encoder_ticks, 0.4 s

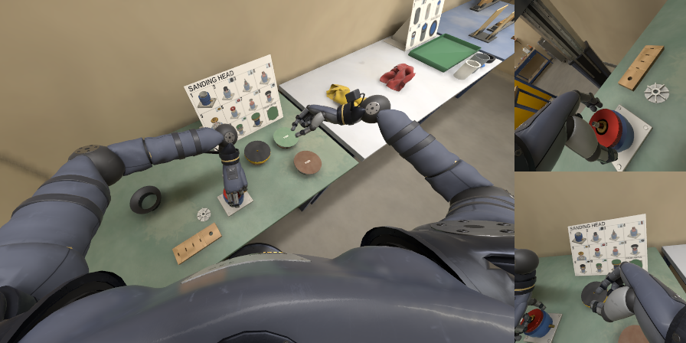R joints 22 58 -26 105 97 -51 18, 501 -203 243, -19 71 -68, 97 26 0, 5, tips 16 33 125, 16 62 125, 7 44 75, -10 40 66, -21 39 60. L joints 65 19 -94 86 102 -89 -111, 371 45 89, 0 0 -100, 100 6 0, 80, tips 15 1 124, 24 -94 125, 7 -95 125, -10 -40 65, -21 -39 59. Torso joints 856. Base. Camera 115 -10 689, 48 -7 -87, -14 -99 0
2302,2709,1752,3247,3150,1472,2250,5,16,33,125,16,62,125,7,44,75,-10,40,66,-21,39,60,2791,2261,977,3024,3212,1035,791,80,15,1,124,24,-94,125,7,-95,125,-10,-40,65,-21,-39,59,856,0,0,2048

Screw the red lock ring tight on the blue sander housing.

2302,2710,1753,3248,3150,1472,2251,5,16,32,125,16,62,126,7,44,75,-10,41,65,-21,39,60,2736,2426,1028,3171,3168,1333,1229,81,15,1,124,24,-95,125,7,-95,125,-10,-40,66,-21,-39,59,856,0,0,2048
